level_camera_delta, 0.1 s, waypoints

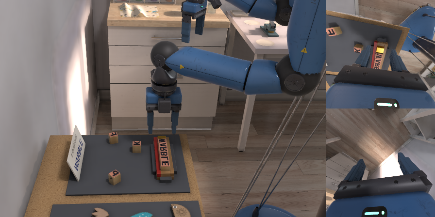R 126 450 1260, 0 100 0, -52 0 -85, 94. L 22 587 857, 1 100 0, 100 -1 8, 56. Base. Camera 651, 2 52 85, 100 -4 0

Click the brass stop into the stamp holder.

R500500500 L500439500499501500538 B500500500
